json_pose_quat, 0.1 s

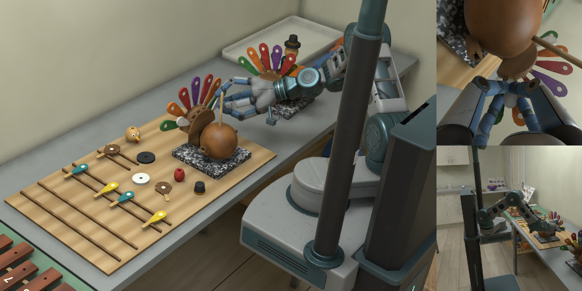R 498 -165 144, 76 53 -37, 45 -1 89, 26, tips 0 -13 156, 9 0 157, 0 32 157, -27 0 157. Base. Camera -515 1151 1114, 51 -66 -56, -76 -64 6
{"arm": {"position": [0.498, -0.165, 0.144], "rotation": [0.190, 0.477, 0.678, 0.526], "gripper": 0.026, "thumb": [0.000, -0.013, 0.156], "index": [0.009, 0.000, 0.157], "middle": [0.000, 0.032, 0.157], "ring": [-0.027, 0.000, 0.157]}, "base": [0.000, 0.000, 0.000]}

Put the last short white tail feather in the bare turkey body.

{"arm": {"position": [0.498, -0.164, 0.144], "gripper": 0.032, "thumb": [0.000, -0.026, 0.157], "index": [0.023, 0.000, 0.158], "middle": [0.000, 0.031, 0.156], "ring": [-0.028, 0.000, 0.156]}}
